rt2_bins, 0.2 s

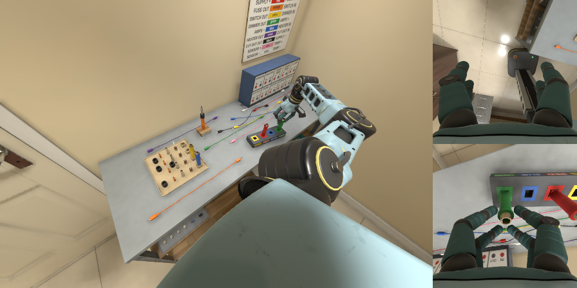R 207 -767 104, 18 -7 -98, 47 88 2, 25, tips 19 -19 130, 19 22 131, -19 11 128, -19 -11 128. L 391 268 328, 0 0 -100, 0 -100 0, 112, tips 19 66 131, 19 -66 131, -19 -66 131, -19 66 131. Base. Head -52 50. Camera 100 -62 619, 40 -51 -76, -78 -62 0

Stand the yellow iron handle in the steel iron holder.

0 128 128 128 128 128 128 187 128 128 128 128 126 128 128 131 129 128 125 129 128 128 128 128 128 128 0 128 128 128 128 128 128 128 128 128 128 128 128 128 128 128 128 128
